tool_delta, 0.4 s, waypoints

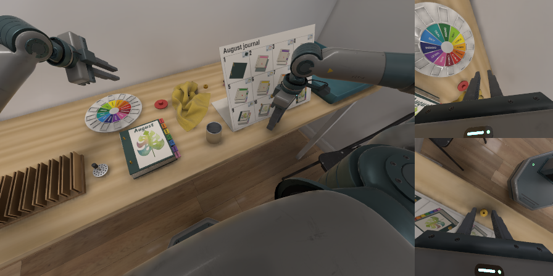R 269 489 428, 0 100 0, -66 0 -75, 45. L -350 343 543, 17 73 67, -19 -64 75, 22. Base. Head -27 54. Camera 504, 0 81 58, 100 0 0

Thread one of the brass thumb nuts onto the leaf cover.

R500500500500500500455 L500500500 B500500500
